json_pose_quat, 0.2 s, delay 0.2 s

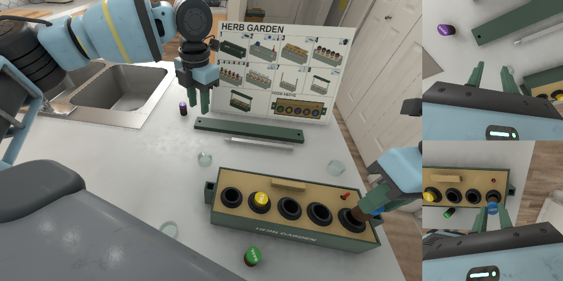R 399 -154 1060, 1 2 -100, 49 -87 -1, 24. L 528 245 1044, 0 -1 -100, -34 -94 1, 38. Base. Head 26 47. Camera 170 35 1345, 61 30 -73, 43 -90 0
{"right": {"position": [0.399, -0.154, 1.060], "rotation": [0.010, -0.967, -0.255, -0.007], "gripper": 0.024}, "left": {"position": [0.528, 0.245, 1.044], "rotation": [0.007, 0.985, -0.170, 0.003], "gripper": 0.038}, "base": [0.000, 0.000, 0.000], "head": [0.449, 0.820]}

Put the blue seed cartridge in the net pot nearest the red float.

{"right": {"position": [0.399, -0.155, 1.060], "gripper": 0.000}, "left": {"position": [0.586, 0.322, 1.041], "rotation": [0.005, 0.990, -0.138, 0.006]}, "head": [0.446, 0.819]}
